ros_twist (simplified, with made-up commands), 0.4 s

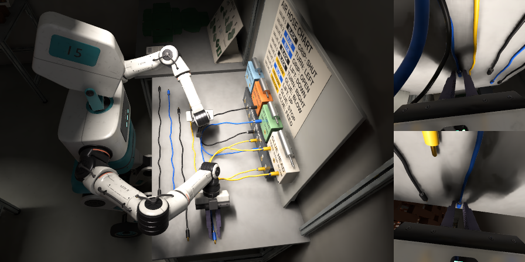R 465 -433 17, 1 -71 -70, 100 1 0, 22. L 461 184 17, 1 71 -71, -100 1 0, 22. Base. Camera 374 -655 1037, 6 58 -82, 100 -10 0

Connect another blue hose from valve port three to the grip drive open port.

right_twist: {linear: {x: 0.000, y: 0.000, z: -0.002}, angular: {x: 0.00, y: 0.00, z: 0.00}}
right_gripper: {position: 0.000}
left_twist: {linear: {x: 0.000, y: 0.000, z: -0.001}, angular: {x: 0.01, y: -0.01, z: 0.00}}
left_gripper: {position: 0.000}
cmd_vel: {linear: {x: 0.000, y: 0.000}, angular: {z: 0.000}}
